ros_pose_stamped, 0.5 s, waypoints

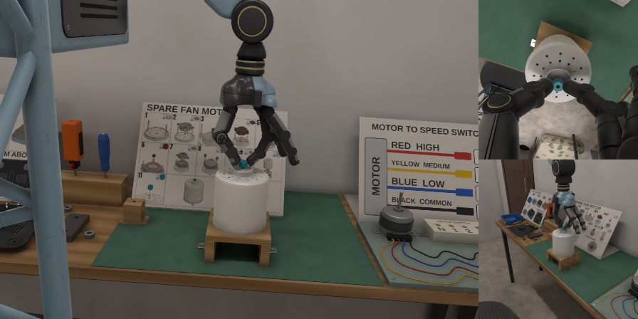R 565 -233 1009, -1 0 -100, 37 -93 0, 12, tips 0 -19 175, 30 105 171, 0 17 177, -30 105 171. Base. Camera -286 -278 1285, 95 6 -32, 9 -99 6
pose: {position: {x: 0.5645, y: -0.2327, z: 1.0094}, orientation: {x: 0.983, y: 0.186, z: -0.004, w: 0.000}}
gripper: {position: 0.0124}
thumb: {thumb_x: 0.0000, thumb_y: -0.0192, thumb_z: 0.1752}
index: {index_x: 0.0303, index_y: 0.1053, index_z: 0.1713}
middle: {middle_x: 0.0000, middle_y: 0.0166, middle_z: 0.1773}
ring: {ring_x: -0.0303, ring_y: 0.1049, ring_z: 0.1714}
base: {forward: 0.0000, left: 0.0000, turn_left: 0.000}

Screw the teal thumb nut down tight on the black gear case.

pose: {position: {x: 0.5638, y: -0.2321, z: 1.0063}, orientation: {x: 0.983, y: 0.186, z: -0.004, w: 0.000}}
gripper: {position: 0.0000}
thumb: {thumb_x: 0.0000, thumb_y: 0.0019, thumb_z: 0.1662}
index: {index_x: 0.0303, index_y: 0.1016, index_z: 0.1732}
middle: {middle_x: 0.0000, middle_y: -0.0154, middle_z: 0.1613}
ring: {ring_x: -0.0303, ring_y: 0.1016, ring_z: 0.1736}
